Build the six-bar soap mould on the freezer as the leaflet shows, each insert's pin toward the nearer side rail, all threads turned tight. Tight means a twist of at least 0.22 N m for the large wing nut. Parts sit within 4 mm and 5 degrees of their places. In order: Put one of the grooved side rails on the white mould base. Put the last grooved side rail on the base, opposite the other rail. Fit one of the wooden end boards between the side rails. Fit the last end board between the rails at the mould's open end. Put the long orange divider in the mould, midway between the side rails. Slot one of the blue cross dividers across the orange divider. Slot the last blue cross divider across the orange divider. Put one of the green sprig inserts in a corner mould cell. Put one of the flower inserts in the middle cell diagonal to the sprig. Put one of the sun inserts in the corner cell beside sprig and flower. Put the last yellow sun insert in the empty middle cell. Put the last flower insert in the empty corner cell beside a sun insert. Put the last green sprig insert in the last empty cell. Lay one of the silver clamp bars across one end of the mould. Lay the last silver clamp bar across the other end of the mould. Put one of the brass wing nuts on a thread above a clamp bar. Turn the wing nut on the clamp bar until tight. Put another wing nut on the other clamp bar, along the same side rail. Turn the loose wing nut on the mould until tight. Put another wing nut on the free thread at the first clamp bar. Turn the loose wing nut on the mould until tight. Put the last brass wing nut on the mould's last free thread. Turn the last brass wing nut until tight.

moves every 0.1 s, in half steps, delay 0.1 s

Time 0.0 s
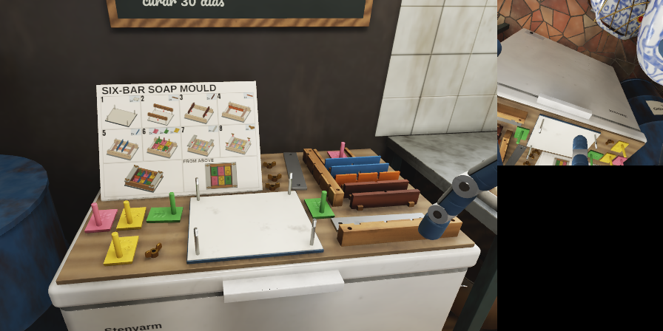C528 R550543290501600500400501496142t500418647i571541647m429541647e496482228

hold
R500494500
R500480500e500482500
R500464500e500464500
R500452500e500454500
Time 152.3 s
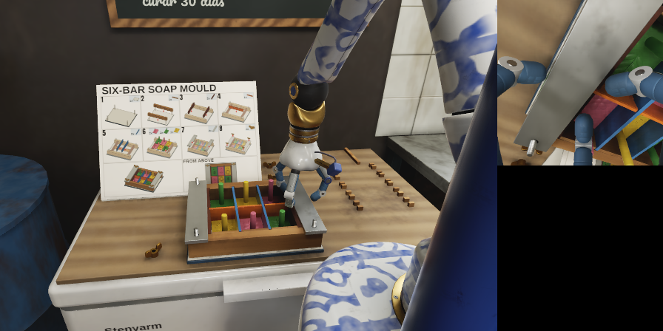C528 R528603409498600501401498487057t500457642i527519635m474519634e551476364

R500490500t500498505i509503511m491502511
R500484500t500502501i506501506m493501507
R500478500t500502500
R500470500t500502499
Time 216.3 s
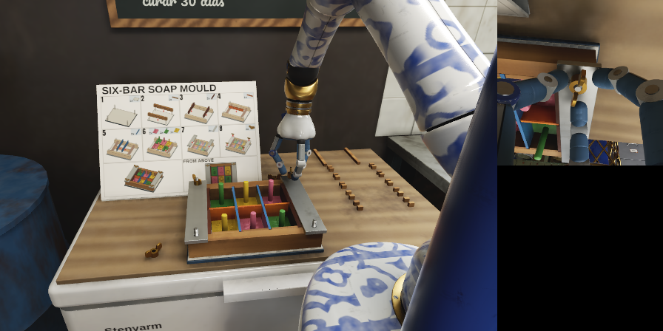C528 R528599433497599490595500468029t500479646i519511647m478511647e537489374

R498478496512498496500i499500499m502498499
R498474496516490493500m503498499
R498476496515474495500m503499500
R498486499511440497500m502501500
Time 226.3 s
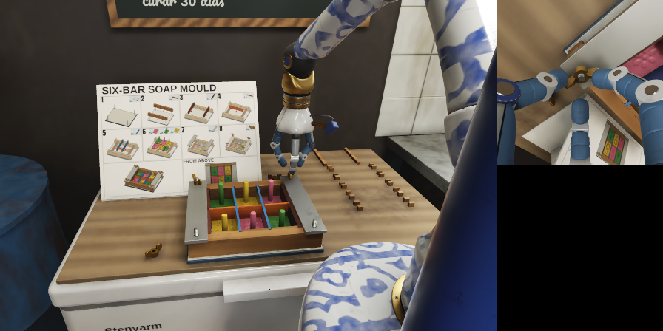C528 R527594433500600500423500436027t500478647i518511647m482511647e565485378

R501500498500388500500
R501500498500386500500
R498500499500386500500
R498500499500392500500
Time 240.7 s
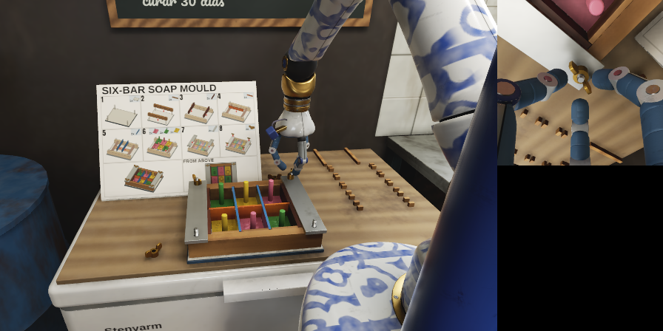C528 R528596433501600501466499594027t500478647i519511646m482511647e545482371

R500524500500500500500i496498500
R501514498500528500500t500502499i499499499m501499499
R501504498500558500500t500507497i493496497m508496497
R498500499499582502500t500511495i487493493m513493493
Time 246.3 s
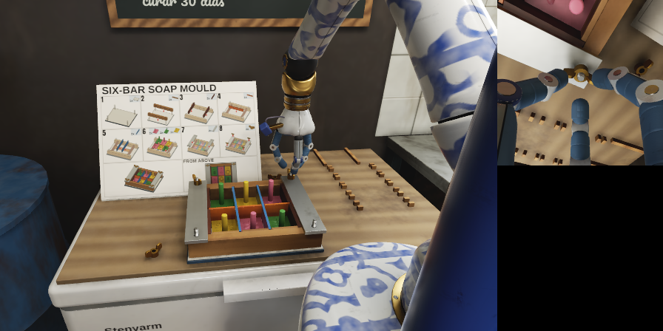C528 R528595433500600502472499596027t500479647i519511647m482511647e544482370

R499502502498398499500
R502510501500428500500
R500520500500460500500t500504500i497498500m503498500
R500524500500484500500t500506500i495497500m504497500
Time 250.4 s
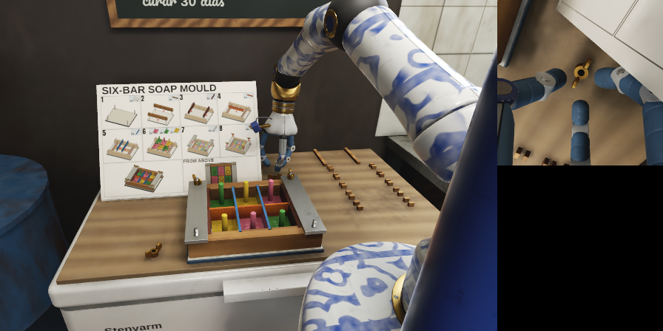C528 R520607457492599490487509599031t500477646i521512646m480512647e542509393

R500538500
R499534502
R500524500
R500510500
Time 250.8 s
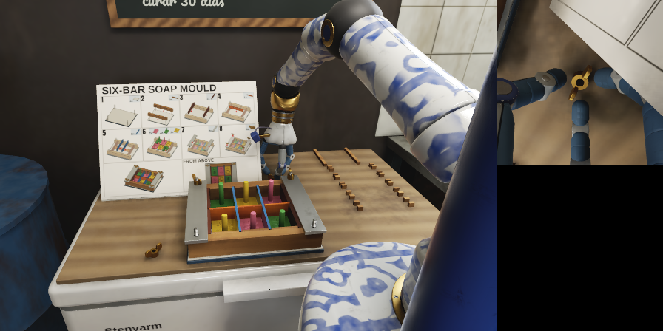C528 R520614457492599490486509599031t500477646i521512646m480512647e542513394

R500502500
R500500500
Rt500502500i498499500m502498500
Rt500504500i496498500m504497500
Rt500504500
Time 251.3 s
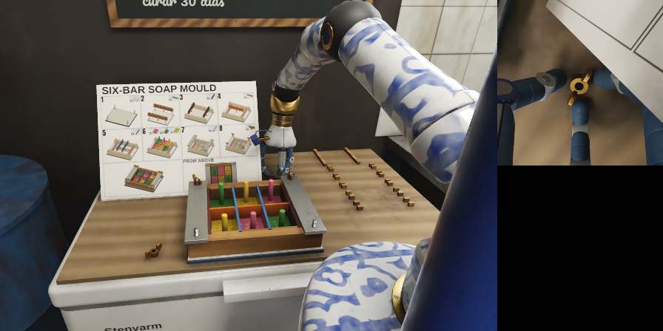C528 R520615457492599490486509599027t500479646i519511646m482511647e542513394

Rt500504500i496498500m504497500
R500500500t500504500i496498500m504498500
Rt500504500i496498500m504498500
Rt500504500i496498500m505498500
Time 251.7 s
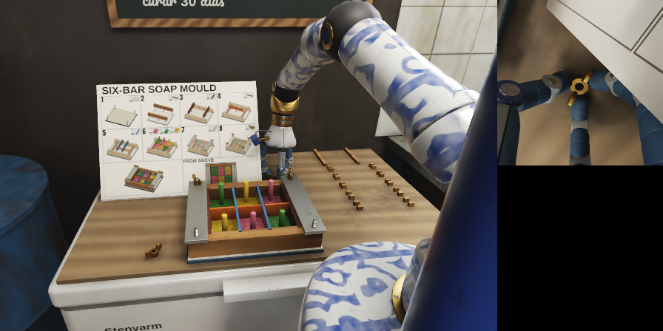C528 R520615457492599490486509599017t500484646i515509647m486508647e542513394

Rt500499500i496497500m505497500
Rt500499500i496497500m500499500
Rt500503499i498498499m502498499
Rt500507497i495497496m506497496
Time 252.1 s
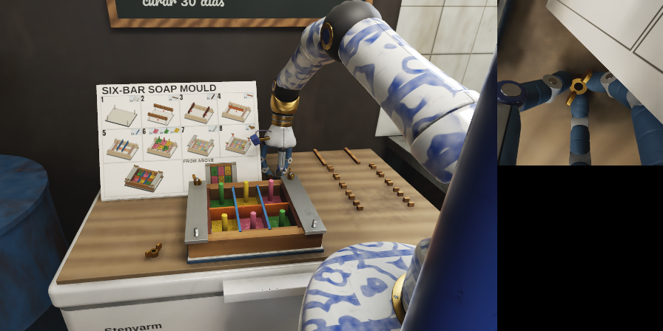C528 R520615457492599490486509599014t500483647i513507647m488507647e542513394

Rt500507497m507497496
hold
Ri495496497
R500502500m505496497
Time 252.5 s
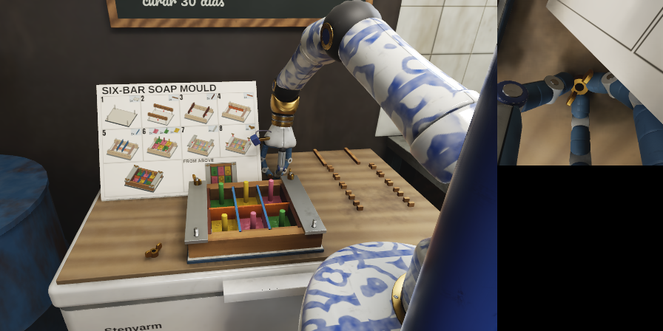C528 R520615457492599490486509599012t500485646i513508646m490507646e542513394

hold
Rt500506498i494496497
hold
hold
R500494500m506496497
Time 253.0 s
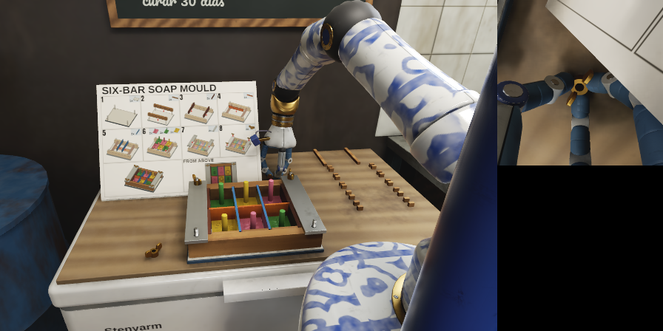C528 R520616457492599490486509599012t500485646i513508646m490506646e542513395

R500486500
R500478500
R503474499i495497498m506497497
R509470501t500501500i498499500m503498499
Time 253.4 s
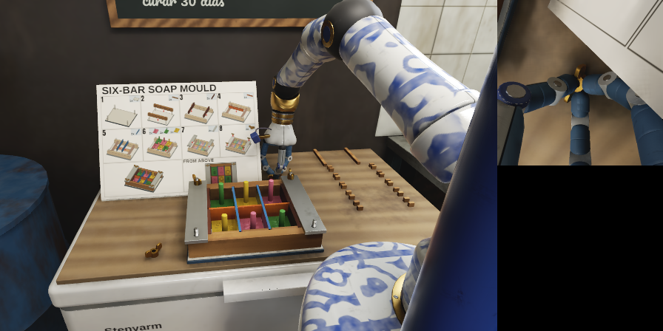C528 R520612457492599490486509599006t500488645i510505645m491505646e542511393

R516466500500498500500
R524450498502492501500
R528438492503482502500t500501499e513456478
R521436477505462503500i500501500m501499499
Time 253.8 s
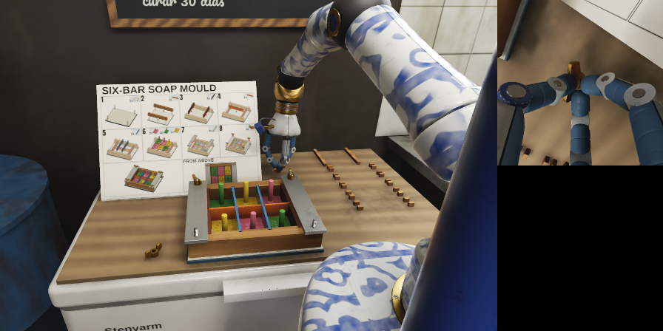C528 R524603457492599491482508598005t500488646i508504645m492505646e545504390

R505446465507444504500
R485462451509428505500
R471476440510414506500
R460484434511406504500i500499500m502498499
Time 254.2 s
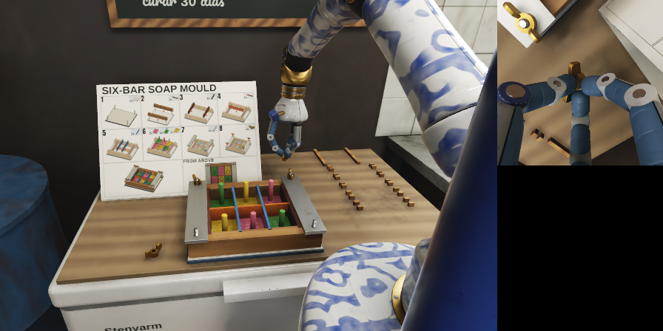C528 R523594449492599493441501581005t500488645i508505645m492505646e547492382

R457486432511402504500t500502499i499499499m503498498
R455488431511402504500i498499499m504497498
R457488432512402503500t500503499i498499498m504497497
R457488432512402503500i498499499
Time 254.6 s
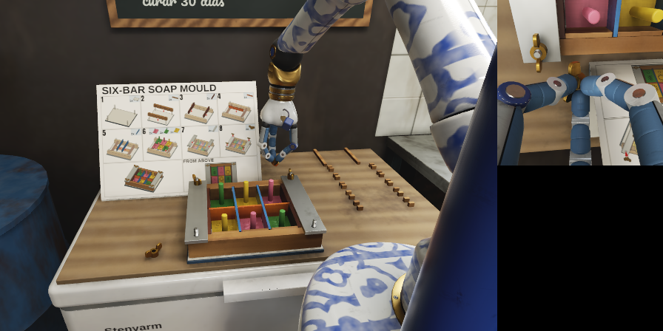C528 R514591434493600497403493522004t500488645i508505644m492505646e549483373

R455488431511400502500
R457488432510402499500
R457488432511402497500
R456488434513402498500
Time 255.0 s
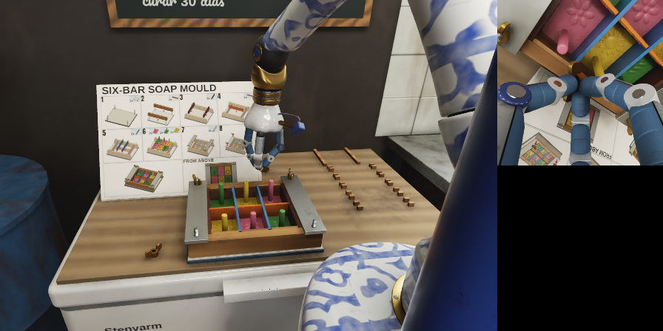C528 R505589422493600500409494459004t500488645i507504644m492505645e550479368

R456488434511402497500
R457488432509402496500
R457488432510402495500
R457488432510402495500
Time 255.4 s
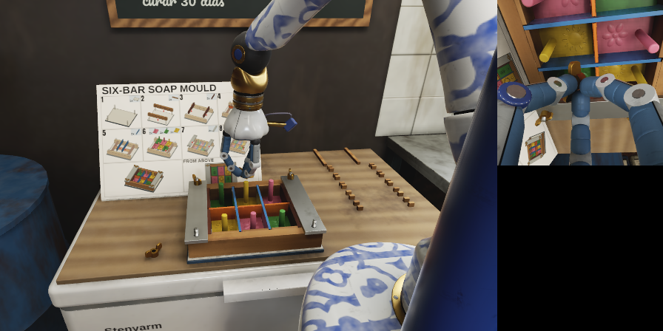C528 R496586407494600505460502408004t500488645i507504644m492505645e550475362

R455488431510402495500
R455488431511402493500
R456488434510402492500
R458490435511406490500
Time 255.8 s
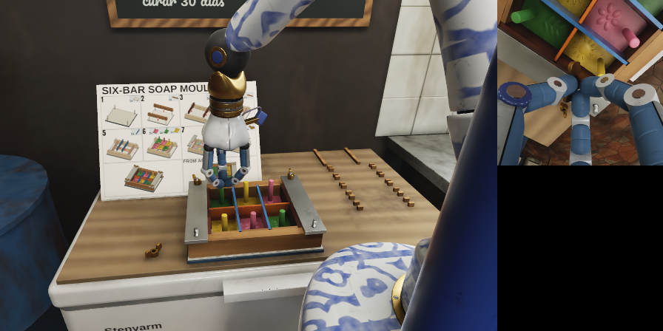C528 R485583391494599509540511409004t500488645i507504644m492505645e549473357

R461496441511412490500
R466510449508424491500
R474526458504438493500
R482540473503460495500
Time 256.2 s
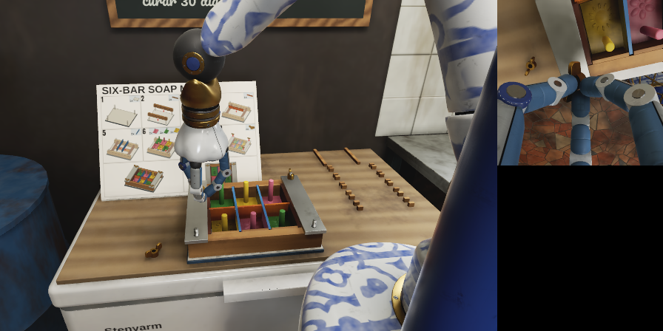C528 R477584379494599513586511450004t500488645i507504644m492505645e545475358

R489544484502478497500e470514510
R495534492500490500500t500502499i500499500m503497498e478510505
R499520497i499499500m504497498e490506505
R502514501m503497498e494504506
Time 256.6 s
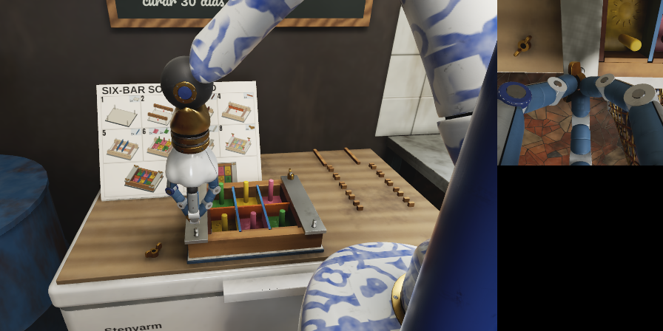C528 R475592376494599513593510464004t500488645i507504644m492505645e540477360

R502510501t500500499i501501501m501498499e495504504
R500506500502500501500e497502501
hold
Rt500501500i501500500
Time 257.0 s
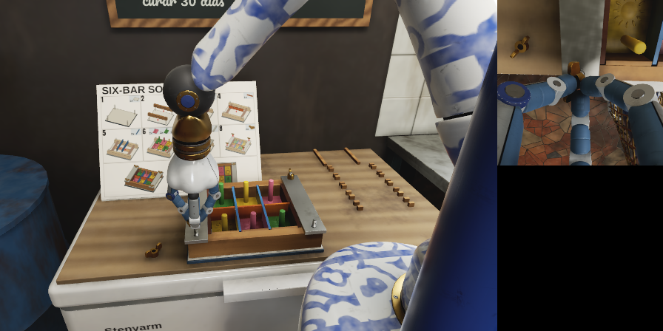C528 R475594376494599513593511464005t500487645i508505645m492505645e540478360

hold
R500496500
R499486502
R495476504
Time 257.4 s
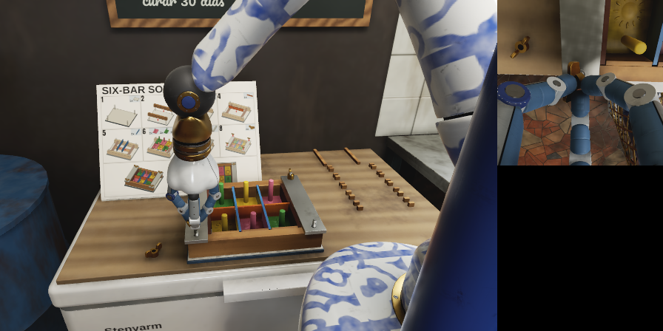C528 R475593376494599513593511464005t500488645i508505645m492505645e540477360

R486480512501500503500
R472492523500500507500
R455510536500500512500
R444524543500500516500
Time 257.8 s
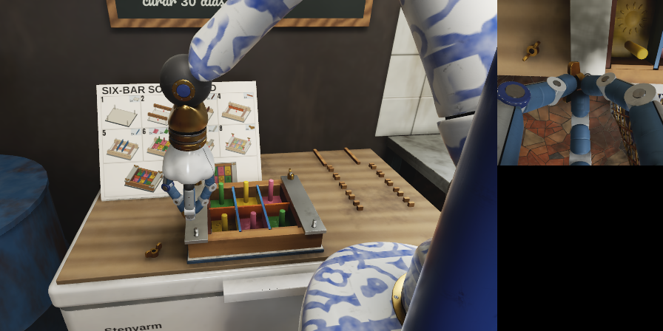C528 R470591379490599513592514464005t500488645i508505645m492505645e540479362

R439532547501500517500
R438534549503500518500
R438534549503500518500m502498499
R439534547500500519500t500502499i499499499m503498498
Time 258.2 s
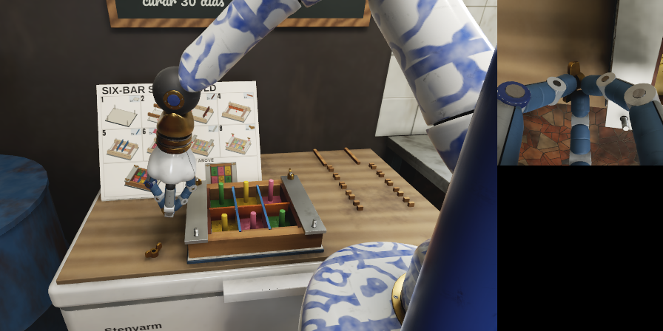C528 R457597389479597514590525464005t500488645i509505645m492505645e533487371

R440534545500500519500i498499499m504498498
R444536546501500517500t500503499
R460542532502500513500i498499499m504497498
R478546517502500508500
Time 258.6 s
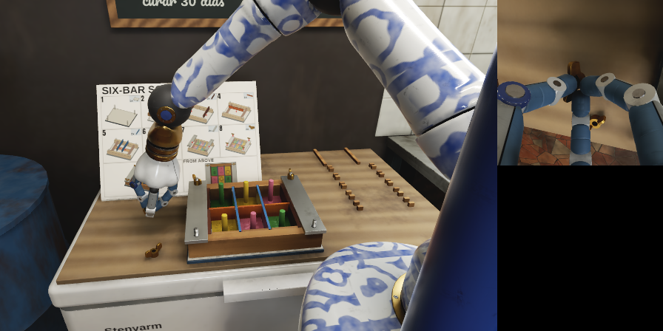C528 R445605399468594514587535464004t500488645i508504644m492505645e528498377

R491538506
R499530502
R500520500t500502499i499500500m503497498
R500514500t500501500i501501501m501498499
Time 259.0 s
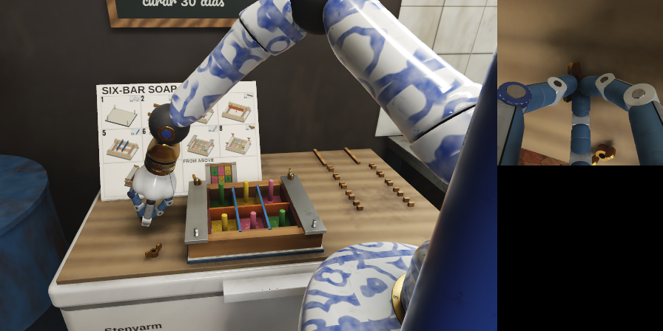C528 R443613400466593514586537464004t500488645i507504644m492505646e525501378

R500510500
R500508500
Ri501500500
hold
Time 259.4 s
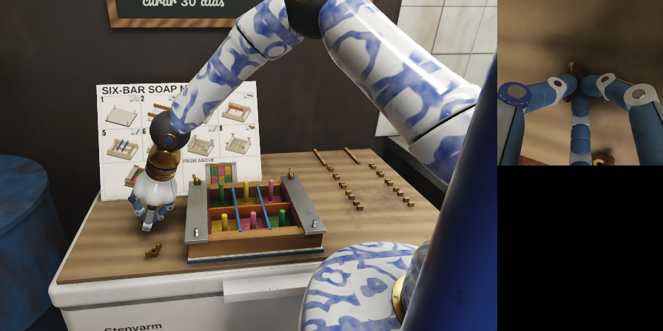C528 R443615400466593514586537464005t500488646i508505645m492505646e524502378

hold
Rt500499500i501501500m500499499
R500500500t500495500i505503501m495502500
Rt500490501i510506502m490505501
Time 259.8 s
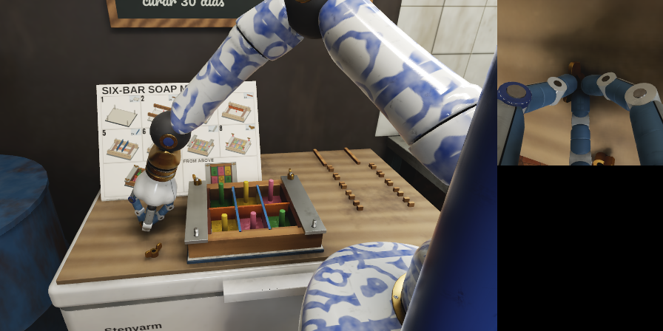C528 R443615400466593514586537464006t500488645i509505645m492505645e524502378

Rt500490501i510506501m489506501
Ri507504501
hold
hold
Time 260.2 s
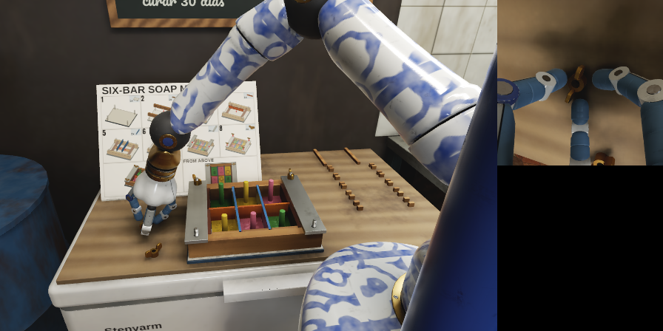C528 R443615400466593514586537464030t500477647i519511646m480511646e524502378

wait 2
R500498500
R500496500
hold
R502494501
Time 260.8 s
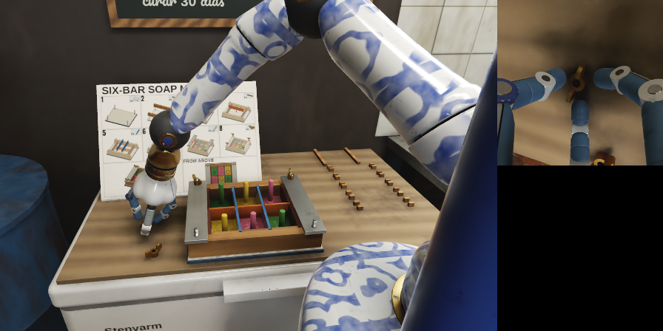C528 R443614400466593514586537464030t500477647i520511647m480511646e524502378

R503488499
R501480498
R501474498
R500472500497506501500
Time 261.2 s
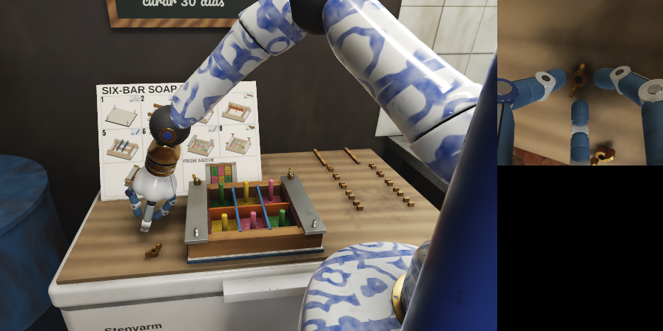C528 R443611400466593515586537464030t500477647i520511647m480511646e526500378

R500474500493516500500
R497480501486532501500
R497490501478554501500
R497496501474572501500
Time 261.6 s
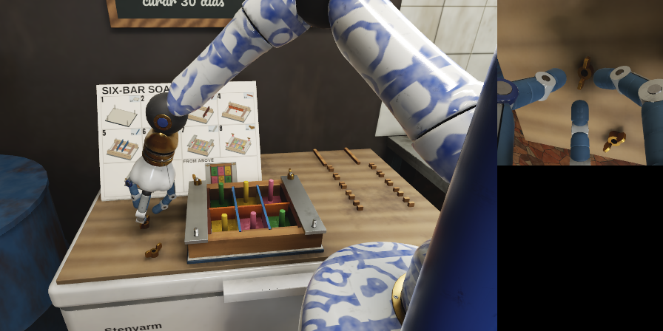C528 R443606400468594513574533442030t500477647i520511647m480511646e526498377

R496498502471582499500
R496498502471586499500
R496498502472588500500
R497498501475590499500
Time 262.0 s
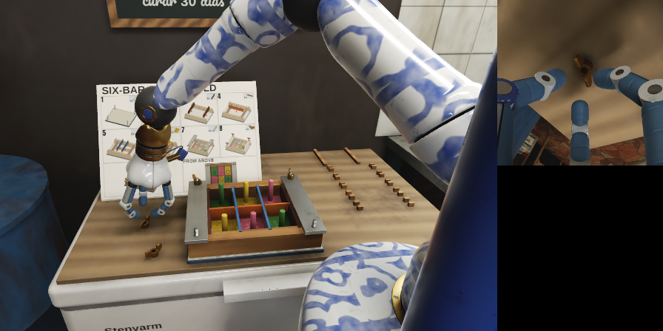C528 R442606401476597510524516404030t500477647i520511647m480511646e521499374

R497498501477590495500
R496498502478590494500e468510476
R496498502480590495500
R496498502483590494500
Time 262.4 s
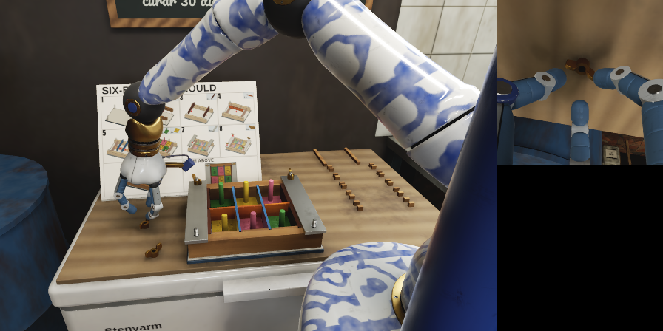C528 R442606401485599507459500409030t500477647i520512647m480511646e515501370

R498500503485590493500
R496500502488590493500
R496498502488592493500
R496498502491588492500
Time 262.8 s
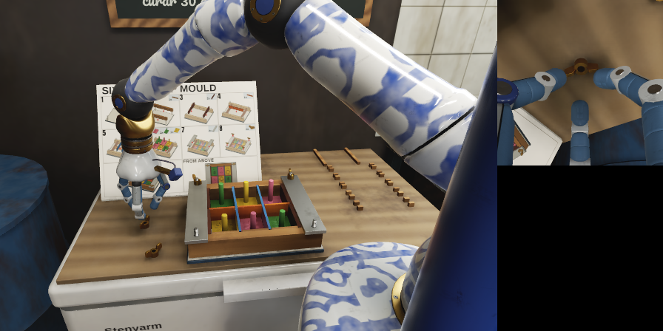C528 R441606402494600503411496455030t500477647i520512647m480511646e509505366

R498500503494578491500
R497500501495560492500
R499502502498540496500
R499504502498520499500
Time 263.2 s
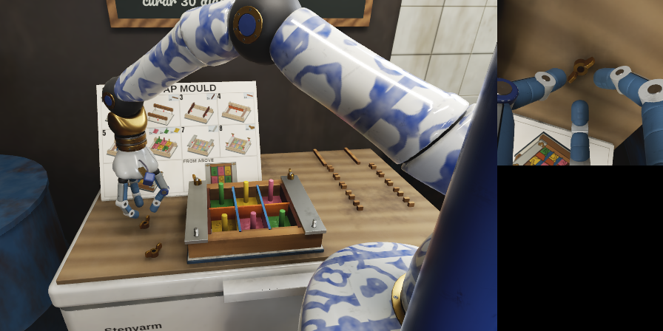C528 R441606403499600501400499499030t500477647i520512647m480511646e505509364

hold
R500500500500502500500
hold
hold
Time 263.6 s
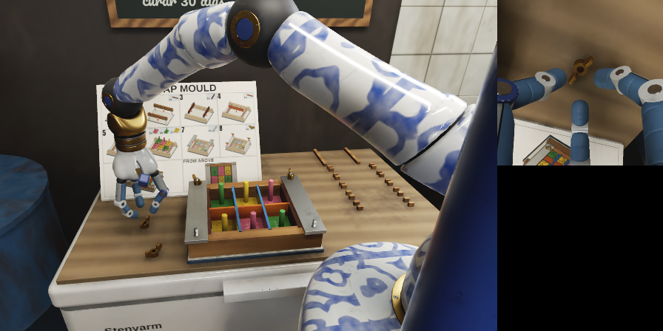C528 R441606403500600501400500503030t500477647i520512647m480511646e505509364

R501500498500506500500
R501500498502516501500
R501502498501524503500
R501510498501524503500
